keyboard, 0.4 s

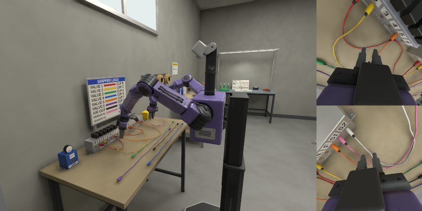R -77 442 1441, -16 96 22, 82 1 57, 21. L -269 442 1028, -23 97 12, -10 -14 98, 21. Base. Camera 521, 0 22 98, 100 2 0

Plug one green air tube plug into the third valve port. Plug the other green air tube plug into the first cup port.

R> d57 f1 w19 e16 L> d28 s40 k2 q16
